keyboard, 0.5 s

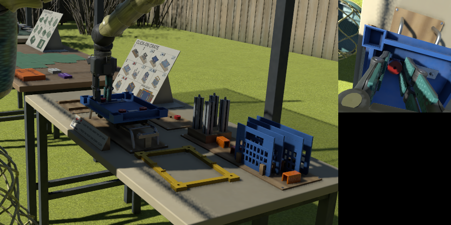R -233 434 1726, 0 100 0, 86 0 51, 30. Base. Camera 562, 1 27 96, 100 -5 0

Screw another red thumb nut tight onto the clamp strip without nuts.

> q54
